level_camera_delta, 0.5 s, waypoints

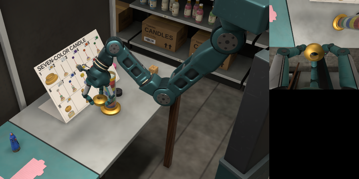R -128 880 984, 0 100 0, 89 0 46, 51, tips 0 -34 152, 29 17 152, -29 17 152. Base. Camera 1114, 1 64 77, 100 -1 0

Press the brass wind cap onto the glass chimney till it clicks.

R525469655501527500486t500521492i472486486m528486487 B500500500
